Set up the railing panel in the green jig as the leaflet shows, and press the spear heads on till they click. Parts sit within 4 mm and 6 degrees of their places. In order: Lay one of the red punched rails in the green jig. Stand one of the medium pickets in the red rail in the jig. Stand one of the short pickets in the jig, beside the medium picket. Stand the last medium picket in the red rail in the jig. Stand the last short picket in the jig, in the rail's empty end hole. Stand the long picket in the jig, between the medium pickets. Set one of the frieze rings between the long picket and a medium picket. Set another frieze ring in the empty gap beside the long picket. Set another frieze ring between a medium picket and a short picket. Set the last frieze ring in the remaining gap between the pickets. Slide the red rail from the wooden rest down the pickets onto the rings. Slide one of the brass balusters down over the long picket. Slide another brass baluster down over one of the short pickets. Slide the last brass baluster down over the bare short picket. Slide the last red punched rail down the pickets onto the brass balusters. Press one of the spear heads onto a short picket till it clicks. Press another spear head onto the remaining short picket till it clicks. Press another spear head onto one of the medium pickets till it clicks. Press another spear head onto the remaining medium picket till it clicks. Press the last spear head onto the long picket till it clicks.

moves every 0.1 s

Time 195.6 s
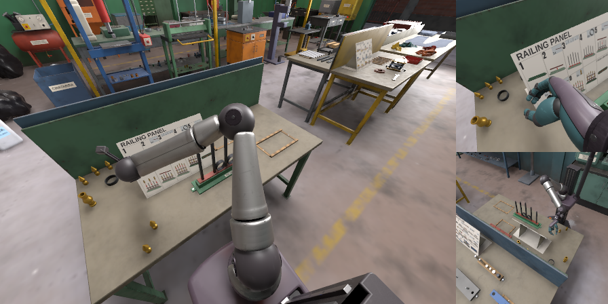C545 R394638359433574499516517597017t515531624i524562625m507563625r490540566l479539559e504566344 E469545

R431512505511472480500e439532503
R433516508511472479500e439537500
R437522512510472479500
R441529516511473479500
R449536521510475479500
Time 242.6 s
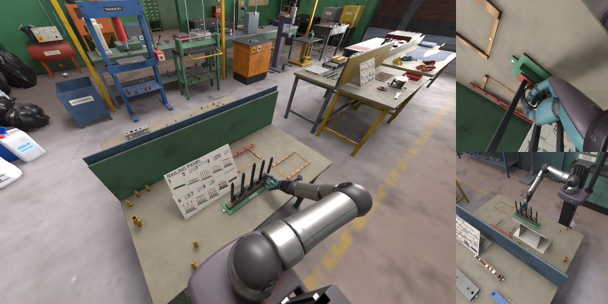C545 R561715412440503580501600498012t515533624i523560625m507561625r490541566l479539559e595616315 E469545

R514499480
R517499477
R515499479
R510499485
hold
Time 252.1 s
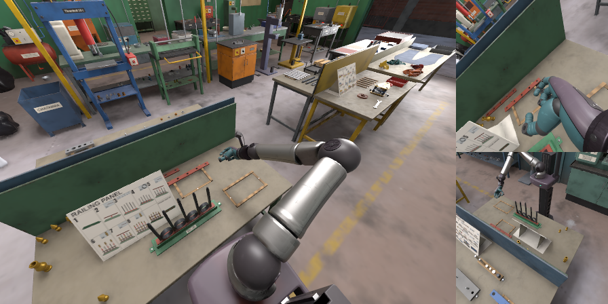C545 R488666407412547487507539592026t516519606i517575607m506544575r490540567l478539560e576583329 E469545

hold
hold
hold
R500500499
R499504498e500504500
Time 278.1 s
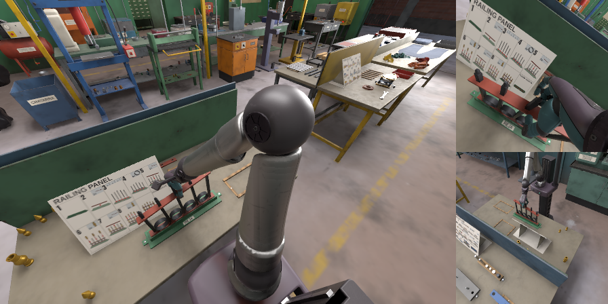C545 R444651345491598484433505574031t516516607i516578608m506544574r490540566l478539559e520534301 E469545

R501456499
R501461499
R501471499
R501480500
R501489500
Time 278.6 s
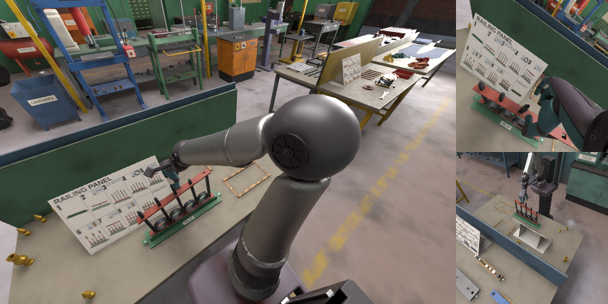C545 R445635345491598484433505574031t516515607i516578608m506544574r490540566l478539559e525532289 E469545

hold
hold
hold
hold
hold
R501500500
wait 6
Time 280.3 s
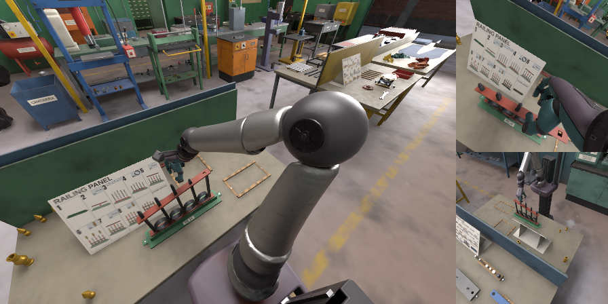C545 R449632350488595470432514572022t516521607i517571608m506544574r490540566l478539559e532534296 E469545

R536485539473500514500t500503500i500495500
R544489543472501520500i501495500
R550494543474501524500t501503500i501495500
R554505539477500528500t501503500i501495500
R555515533480500530500t500504500i500495500
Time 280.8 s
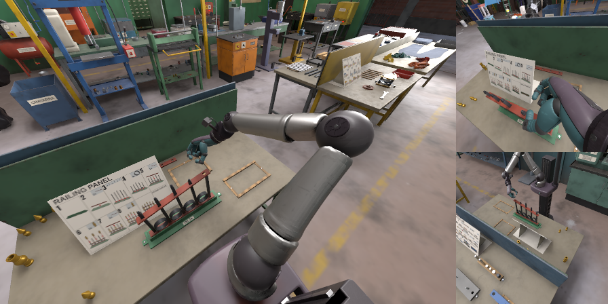C545 R467628366461568438426517565013t517525607i518563608m506544574r490540566l478539559e560555318 E469545

R552529526483500530500t500504500i500495500
R547540519485501528500t500504500i500495500
R536550513488502524500t501504500i501495500
R526553508489504520500t501504500i501495500e532579510
R514549503491504514500t500504500i500495500e521566507
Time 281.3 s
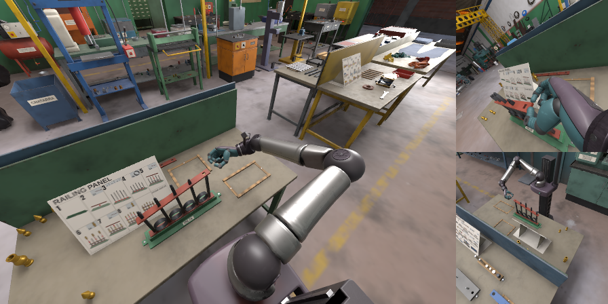C545 R483646373439535429425502566003t518531607i519556608m506543574r490540566l478539559e583591327 E469545

R506541500493504510500t500504500i500495500e513550504
R501529499496503505500t500504500i501496500e506532503
R499519498t500504499e503517501
Rt500504499i500498499e501508501
R499503498500500500500t500504500
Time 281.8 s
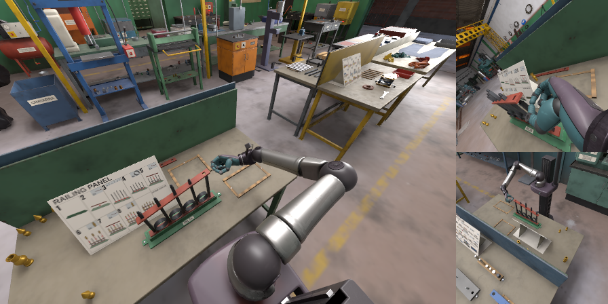C545 R484656373434528430427500568000t518537606i519551608m506543574r490540566l478539559e586605329 E469545

Rt500504500
Rt500504500
R500499499t500501499i500499499
Rt500502498i500497498m500500498r500500498l501500499
Ri501497498m500500497r500500497l501501498
R499499499m500500497r500500497l501500497
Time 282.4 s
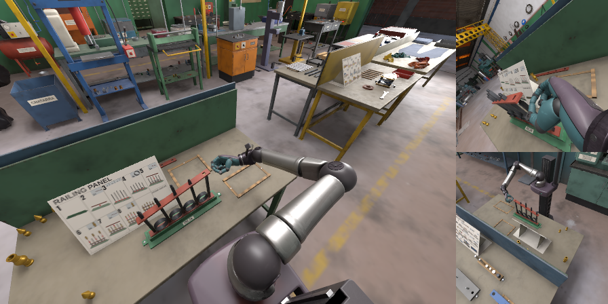C545 R484656373434528430427500568000t517540606i519551607m506544572r490540564l479539558e586606329 E469545

Rm500500497r500500497l500500498
R499499498m500500497r500501498l500501498
R499499498
Rr500501499
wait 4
Rt500501499i500498499
hold
hold
R498499497499500499500
R495499495498501498500
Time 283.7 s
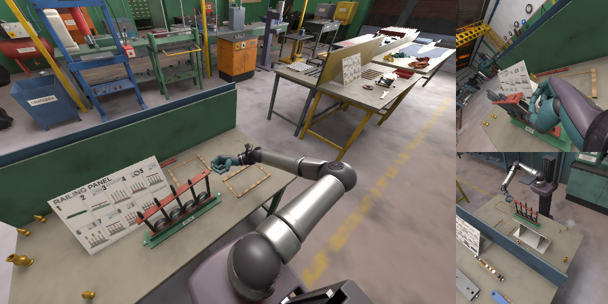C545 R483656373435527430427500568000t517539606i519551607m506544569r490541561l479540555e586605329 E469545

R491498491495501497500
R488498489494500496500
R488498489494500496500
R489498490495500496500
R491499492
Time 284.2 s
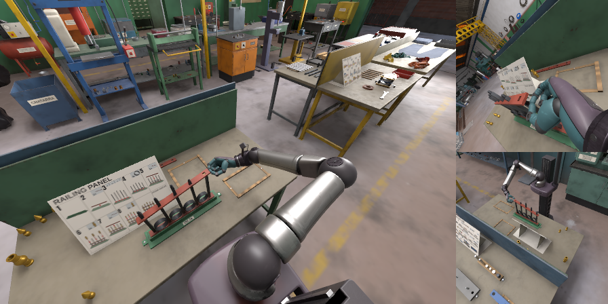C545 R479655370436525428427509568000t517539606i519551607m506544569r490541561l479540555e584601330 E469545

R493499493
R493499494
R494499495
R494499495
R495500495
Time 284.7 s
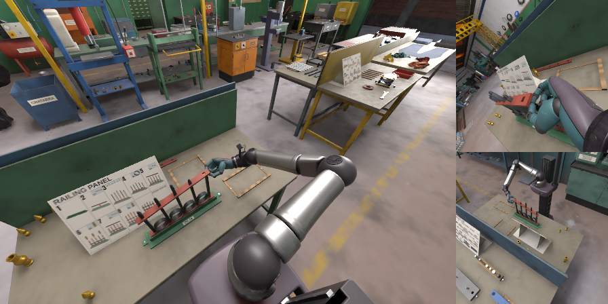C545 R476655368436525428428511568000t517539606i520551607m506544569r490541561l479540555e584600330 E469545

R496501496
R498502498
R499503500
R501504501t501506497i501494497
R501505501t502511494i502491494m500500498r500501498l500500499
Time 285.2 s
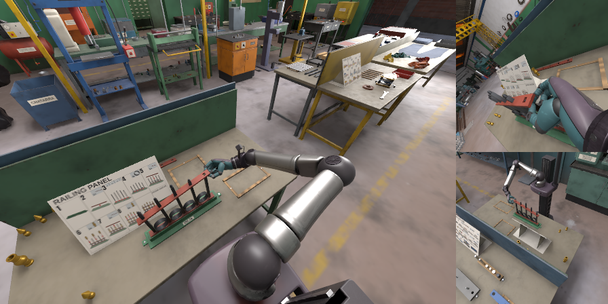C545 R476656367436525428428511568000t517539606i519550607m506544569r490541561l479540555e584601331 E469545

R501505501t502512494i502490494m500500497r500500497l500501498
R501505501i502490494m500500497r500501497
R501506501m500500497r500501497l500501498
R500506500m500501498l500501498
R500506499t502512493i502490493m500501498
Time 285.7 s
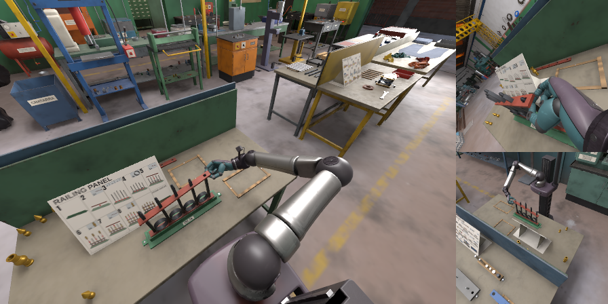C545 R476659368436525428428511568000t517540606i520550607m506544564r490542557l478542552e583603332 E469545

R500506499
R500506499
R500505499
Rl500500499
R500501499
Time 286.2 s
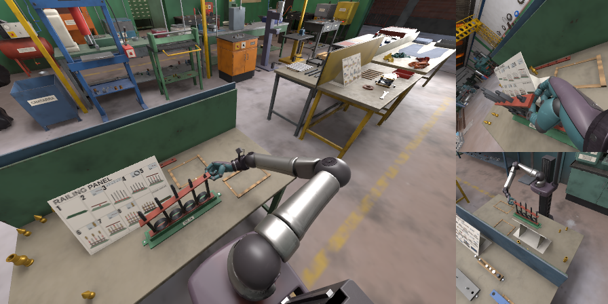C545 R476662368436525428428511568000t517540606i520550607m506545563r490542556l478542551e583605332 E469545

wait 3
Rr499501499
hold
hold
R500501499501500501500
R500504499502500501500
R501509499503500502500
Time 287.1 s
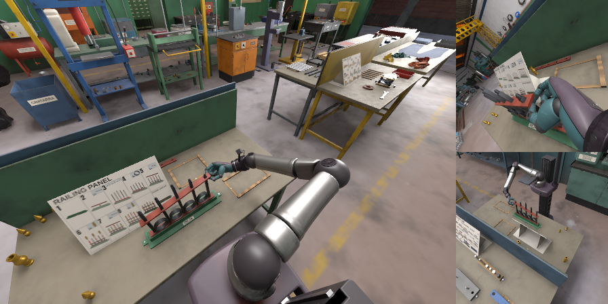C545 R476663368435525428428510568000t517540606i520550607m506545563r489543556l478542551e583606332 E469545

R501513498504500503500
R502517498505500504500
R501519498505500503500
R501521499504500502500
R500522499503500502500
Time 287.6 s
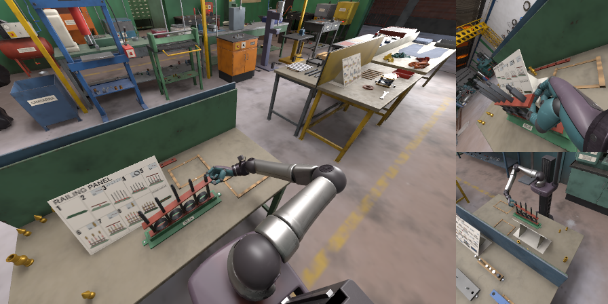C545 R476671368434527429427502569000t517540606i520550607m506545563r489543556l478542551e584614332 E469545

R500522499
R500521499502500501500
R500519499
R501517499
R501516499
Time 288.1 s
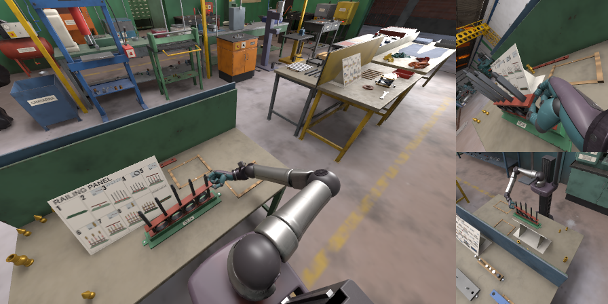C545 R477680368434527430427500569000t517540606i520550607m506545563r489543556l478542551e584622333 E469545

R501515499
R501515499
R501514500
R501514499
R500513499
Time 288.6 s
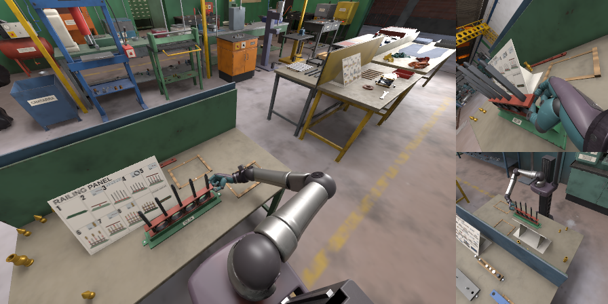C545 R477687368434527430427500569000t517540606i520550607m506545563r489543556l478542551e583626334 E469545

R500512499
R500510500
R501509500
R501507500
R501505499
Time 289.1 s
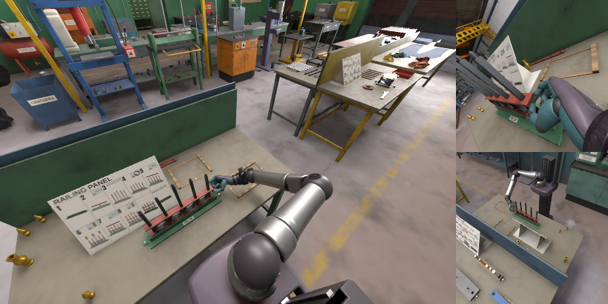C545 R477691369434527430427500569000t517540606i520550607m506545563r489543556l478542551e582629334 E469545

R500504499
hold
hold
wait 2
Rt501508496i501494496m500501498r500501498l500501499
Rt501502499i501499499m500501497l500501498
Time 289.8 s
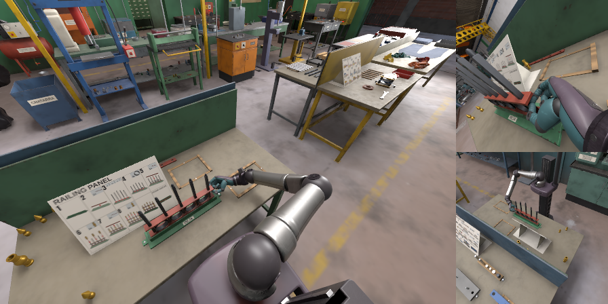C545 R477692369434527430427500569000t517540606i519550607m506545563r489543555l478543550e581630334 E469545

Rt501501499m500500501r500500501l501499501
Ri500500499m500499504r500498503l501498503
Rm500499505r500498504l501498504
Rt500501499m500499504r500499503l501499503
Rr500500502
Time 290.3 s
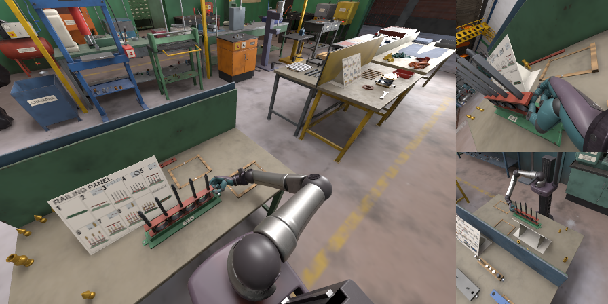C545 R477692369434527430427500569000t517540606i519552607m506544567r490542559l478541554e581630334 E469545

Rr500500502
R503499501m500500501l500500501
R507498504
R513495509
R517490512i500498499
R518485513
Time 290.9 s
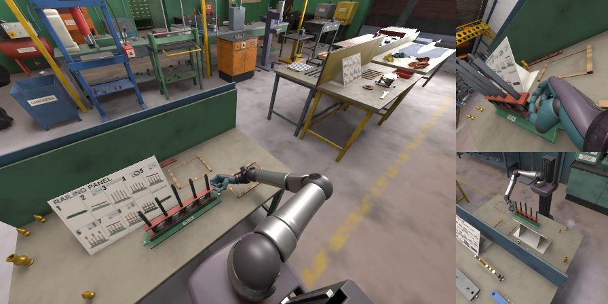C545 R480691371434527430427500569000t517540606i519552607m506544568r490542560l478541555e582629334 E469545

R517481512
R513483509
R508486505
R504492502t501502499
hold
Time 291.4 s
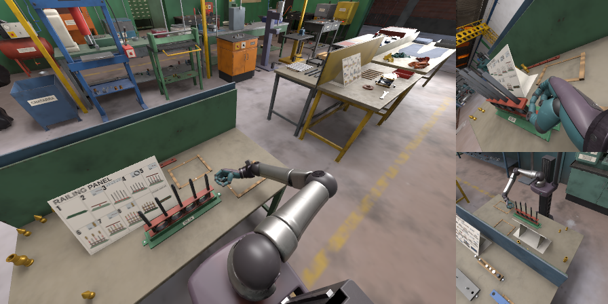C545 R486685376434527430427500569000t517540606i519551607m506544568r490542560l478541555e583624334 E469545

R500498499
Rt500502499
hold
Ri501498500
Rt501498504i500502503m500500504
Rt500483515i498520517m499500521r500499501l501499501
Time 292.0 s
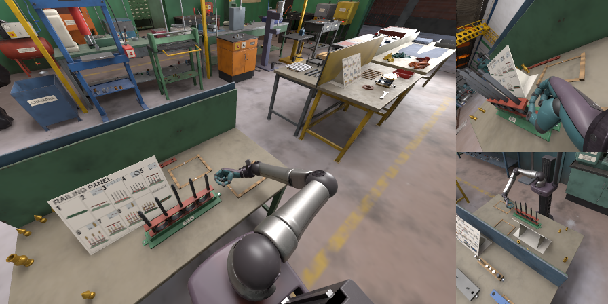C545 R486684376434527430427500569000t517539607i520552608m506544569r490542560l478541555e583624334 E469545

Rt497465519i500540519m498523548r500500502l501500501
Rt497457512i503548509m499549551r500500502l501499503
Rt499467502i505532499m501559531r500500503l500499504
Rt500482498i504514498l500499503
Ri503504499m501519499r500500502
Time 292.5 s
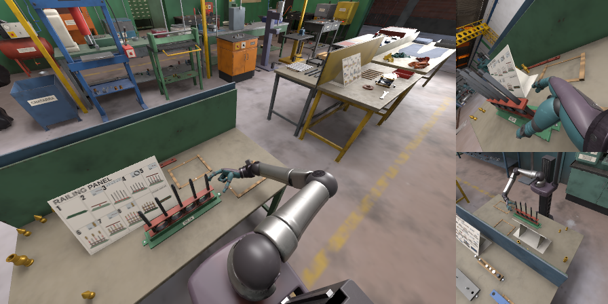C545 R486684376434527430427500569096t515489623i523606624m506602625r490541564l478539559e583624334 E469545

Ri501501500m500507500r500499501
Rt500499500m500503500r500499501
Rr500499501
Rt500505501i500494501m500494500
R500495499t500513501i500488501m500488500
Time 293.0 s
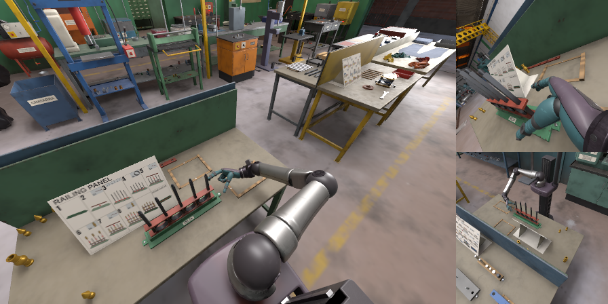C545 R486684376434527430427500569096t515490624i523600626m506603625r490540566l478539559e583624334 E469545

R500489499t500514501i500489500m500488500
R500478499t500511501i500494499m500488500
R499468499i500492499m500488500
R499454499i500489500m500488500
R500444499t500501498i500490500m500495500e507466490
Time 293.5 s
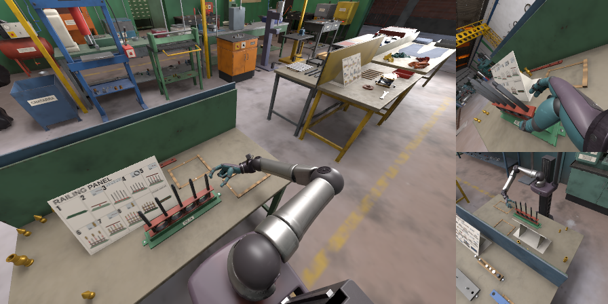C545 R486675376434527430427500569066t515504625i523585625m506584625r490540566l479539559e584617332 E469545

R500438498t500506499i500495500m500496500
R500437498t500509500
R500443498t500503500i500497500m500496500
R500453498t500503500i501500500m500499500
R499467499t500505499i500497499m500497499
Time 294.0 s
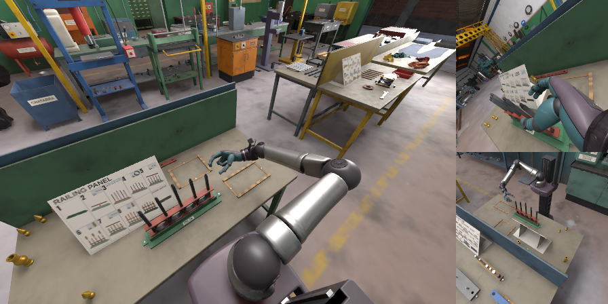C545 R486648376434528430427500569053t515512625i524579625m506579625r490540566l479539559e586601328 E469545

R499478499t501514498i500494499m500494498r500500497l500501498
R499488499t500501500i500501500m500501500r500500501l500500501
R500494499r500500501
hold
Rt500497500
Ri500501500
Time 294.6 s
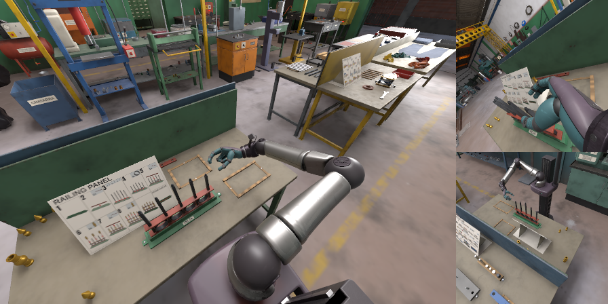C545 R486644376434527430427500569051t515514624i524580625m506580625r490540566l478539560e586598326 E469545

hold
hold
hold
R499500498
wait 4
B505497500
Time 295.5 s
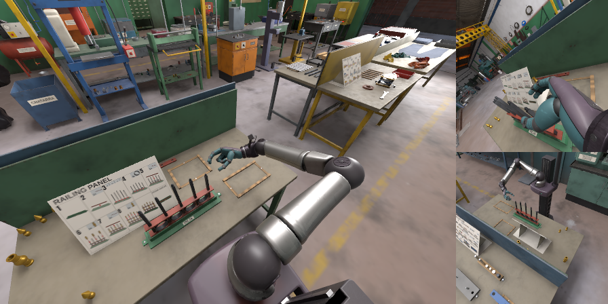C545 R486644376434527430427500569052t515513624i524580625m506580625r490540566l478539560e586598326 E469545

B515490500
B526482500
B535475500
B543470500
B549466500
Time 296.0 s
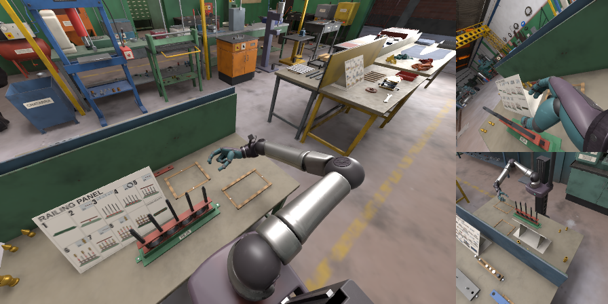C544 R486644376434527430427500569052t515513624i524580625m506580625r490540566l478539560e586598327 E469545

B553464500
B555462500
B554462500
B551464500
B546468500
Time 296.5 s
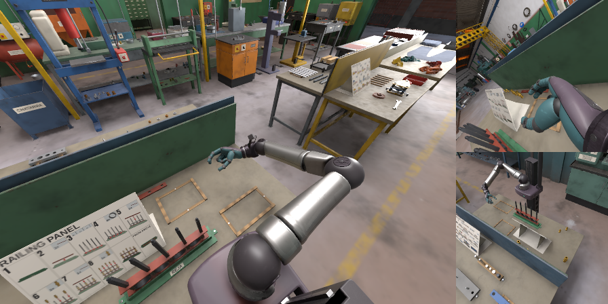C545 R486645375434527430427500569052t515513624i524580625m506580625r490540566l478539560e586598323 E469545

B540473500
B531479500
B521486500
B510493500
hold
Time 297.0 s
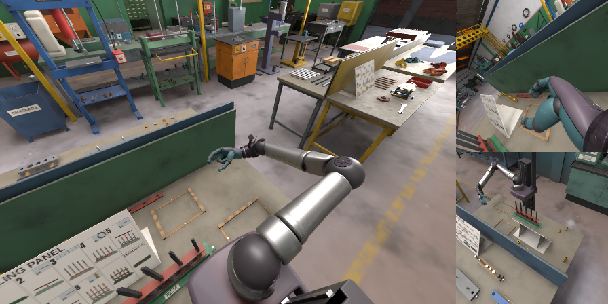C545 R486644375434527430427500569052t515513624i524580625m506580625r490540566l478539560e586598325 E469545

hold
hold
hold
hold
hold
hold
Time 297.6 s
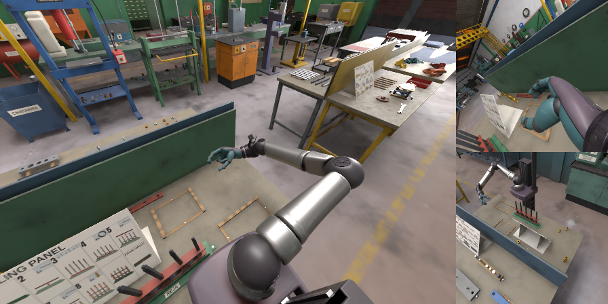C545 R486644375434527430427500569052t515513624i524580625m506580625r490540566l478539560e586598326 E469545

R496501497
R491503495501499499500
R481506492503498498500
R471509489504498497500
R459513484506497497500
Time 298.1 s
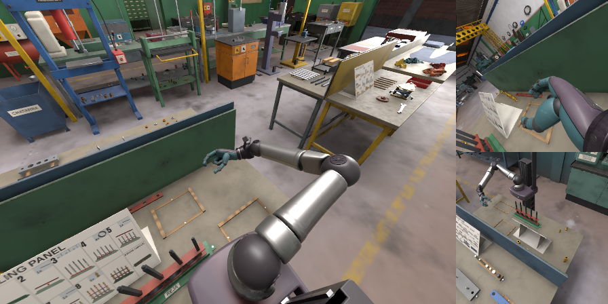C545 R481646374436530430426500567052t515513624i524580625m506580625r490540566l478539560e584598329 E469545

R449516481507496496500
R442519478508495495500
R438521477508495494500
R437521476509496494500
R436521475509496495500
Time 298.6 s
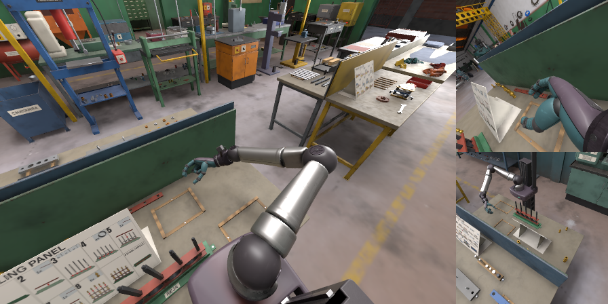C545 R455656364444543429421498561052t515513624i524580625m506580625r490540566l478539560e574599340 E469545

R436521475509496495500
R436521475509495494500
R436521475509495494500
R436521475509495494500
R436522475509496495500
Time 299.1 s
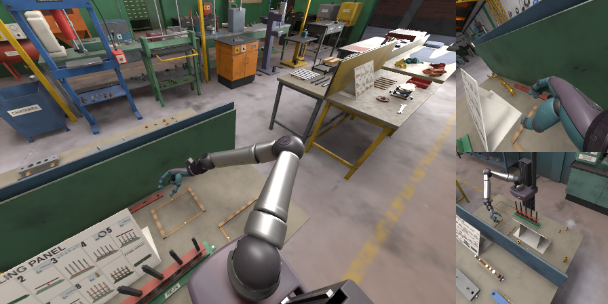C545 R427666354454556432416498555052t515513624i524580625m506580625r490540566l478539560e553600353 E469545

R436522476509496495500
R436522475509496495500
R437521475510495494500
R437521475510495494500
R437521476510496494500
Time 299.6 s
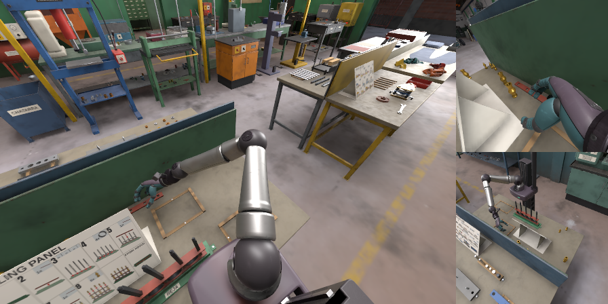C545 R400676344464569437412498548052t515513624i524580625m506580625r490540566l478539560e523599361 E469545

R436521476509496495500
R436521476509496495500
R438521476509496495500
R442519477508496495500
R451516480507496496500
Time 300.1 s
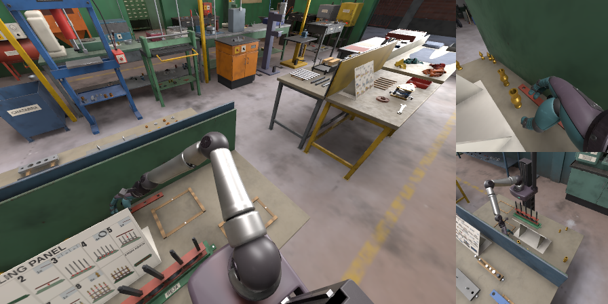C545 R374686335474578444409500542052t515513624i524580625m506580625r490540566l478539560e490597356 E469545

R460513484506497497500
R472509489505498498500
R482506492
R491502496
R497501498501500500500
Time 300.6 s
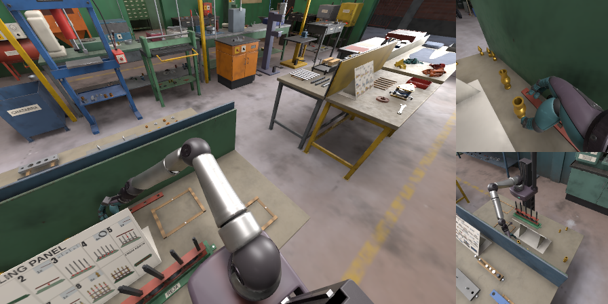C545 R364690331478582447408500539052t515513624i524580625m506580625r490540566l478539560e475598349 E469545

hold
hold
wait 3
R503498500
R504498501
hold
